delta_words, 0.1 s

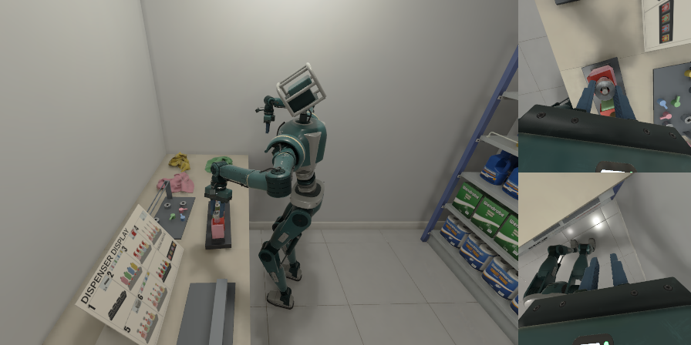R 81 602 1628, -1 100 0, 21 0 98, 22. L -160 704 847, -7 98 -19, -93 0 37, 32. Base. Camera 883, 2 50 87, 100 -4 0

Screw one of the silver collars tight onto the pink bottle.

R right 0 L down 3 close 6 B500500500
